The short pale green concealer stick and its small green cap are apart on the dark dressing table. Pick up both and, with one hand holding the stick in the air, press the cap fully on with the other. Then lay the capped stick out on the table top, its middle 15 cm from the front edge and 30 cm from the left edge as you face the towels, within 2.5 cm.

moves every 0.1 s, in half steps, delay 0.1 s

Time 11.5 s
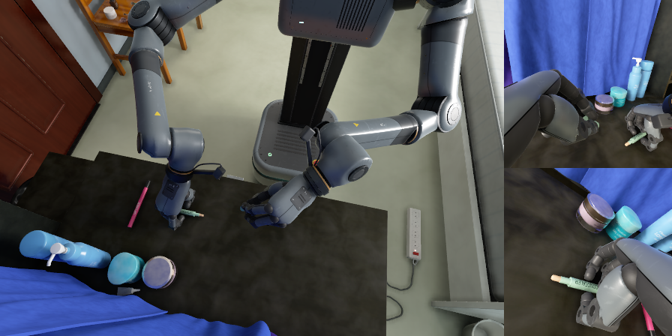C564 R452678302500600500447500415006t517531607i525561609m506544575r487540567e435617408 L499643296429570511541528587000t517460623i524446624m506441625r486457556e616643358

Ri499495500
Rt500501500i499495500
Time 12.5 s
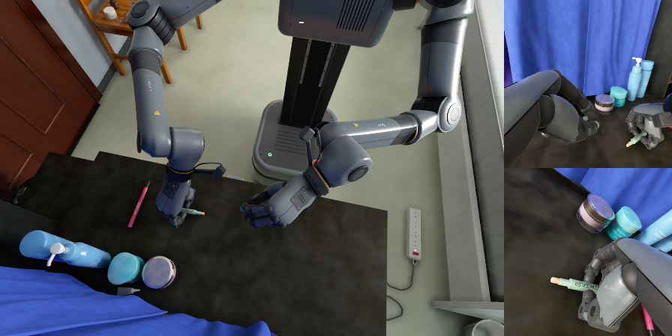C564 R453675302503600500447501415000t517533607i525555608m506544570r487540562e435616408 L499643296429570511541528587000t517460623i524446624m506441625r486457556e616643358

R530472497495504474500m500500497r500500497
R533478496495504469500
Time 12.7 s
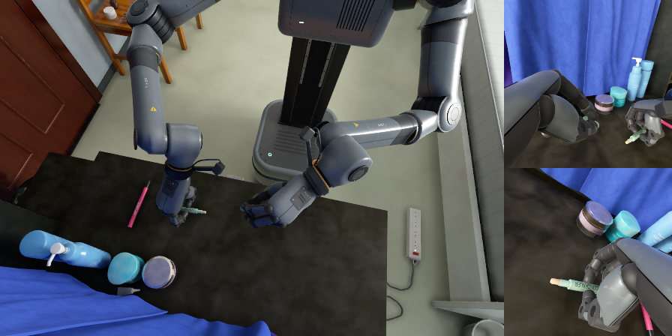C564 R456672302511599498447504415000t517533607i525555608m506544569r487540560e435616409 L499643296429570511541528587000t517460623i524446624m506441625r486457556e616643358

R535484495496502467500t502507497m500500497r500501498
R537486494494502468500
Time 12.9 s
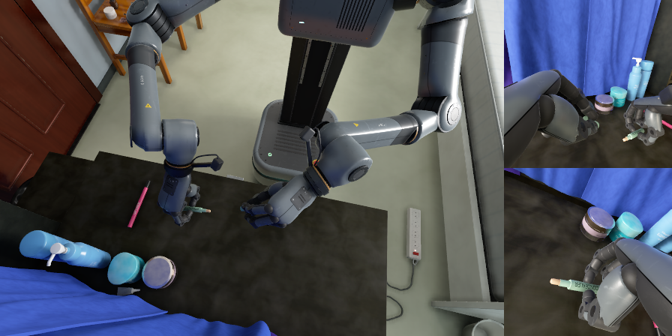C564 R460670301523597496446509416000t517533607i525555608m506544567r487540559e435617410 L499643296429570511541528587000t517460623i524446624m506441625r486457556e616643358

R538488496494504468500m500500497r500501498
R540488497494504468500 Lm500510495
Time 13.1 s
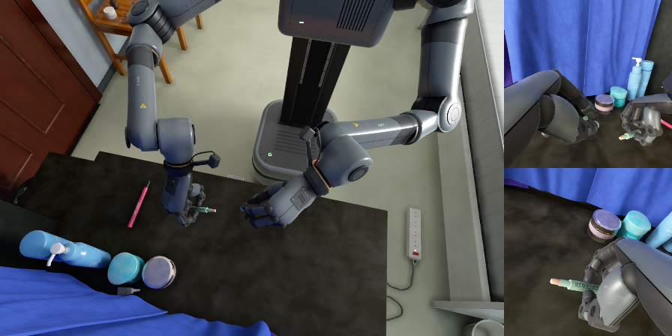C564 R465668301534594493447513416000t517533607i525555608m506544565r487541558e435619411 L499643296429570511541528587000t517460623i524446624m506441625r486457556e616643358

R541488494493504466500
R541490494494504468500m500501499r500501499
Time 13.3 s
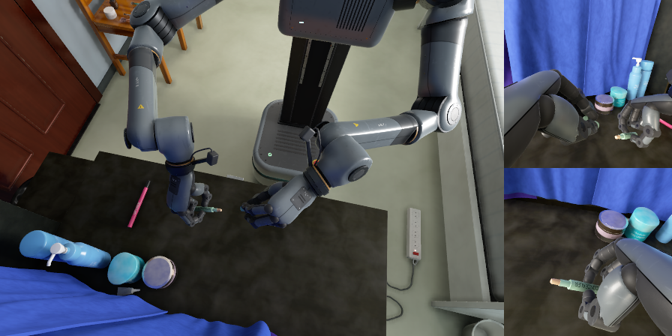C564 R470667300546588491448518417000t517533607i525555608m506544564r487542557e436621411 L499643296429570511541528587000t517460623i524446624m506441625r486457556e616643358

R541488494495504469500
R541486494495504469500
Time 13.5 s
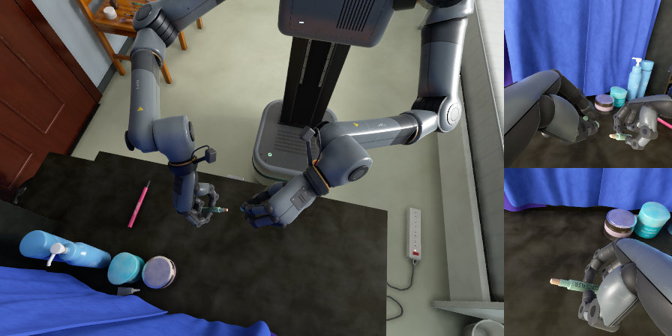C564 R475665299556582488449523417000t517533607i525555608m506545563r487542556e436623412 L499643296429570511541528587000t517460623i524446624m506441625r486457556e616643358

R535484495495502476500
R525486497497500484500
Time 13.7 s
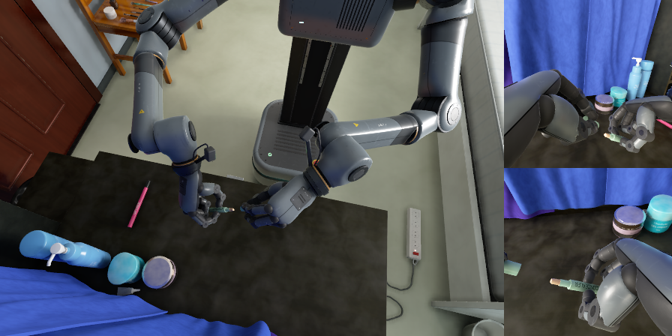C564 R479663299565575486451527417000t517533607i525555608m506545563r486542556e437626412 L499643296429570511541528587000t517460623i524446624m506441625r486457556e616643358

R516488497498500490500
hold
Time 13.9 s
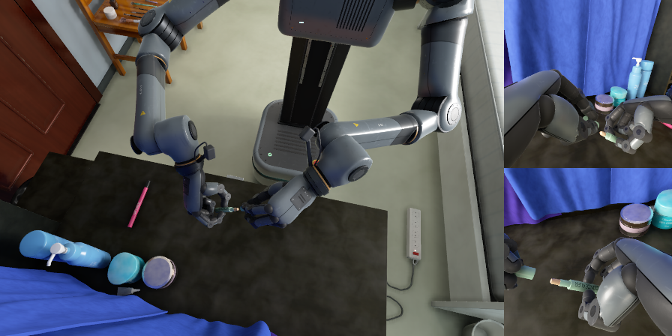C564 R482662298568572485452529417000t517533607i525555608m506545563r486542556e438626412 L499643296429570511541528587000t517460623i524446624m506441625r486457556e616643358

hold
hold
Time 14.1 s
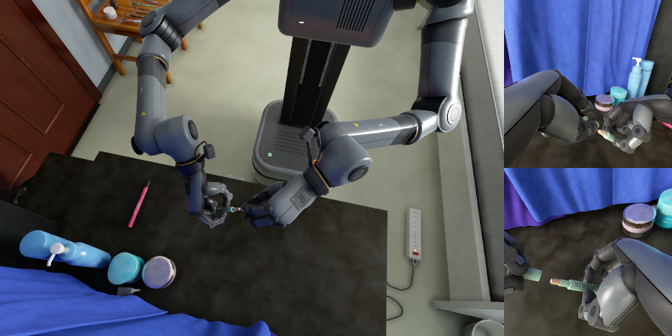C564 R482661298569571485452529417000t517533607i525555608m506545563r486542556e438626412 L499643296429570511541528587000t517460623i524446624m506441625r486457556e616643358

L500502500499500498500
L499504503497498497500
L497506503497498497500
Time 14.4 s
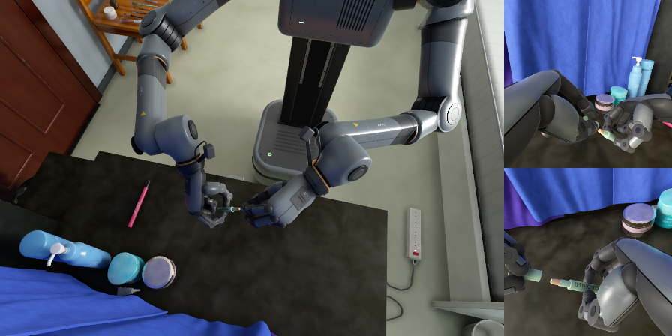C564 R482661298569571485452529417000t517533607i525555608m506545563r486542556e438626412 L499643296430570510541528587000t517460623i524446624m506441625r486457556e616644358

L497508503498498496500
L497508503498498496500
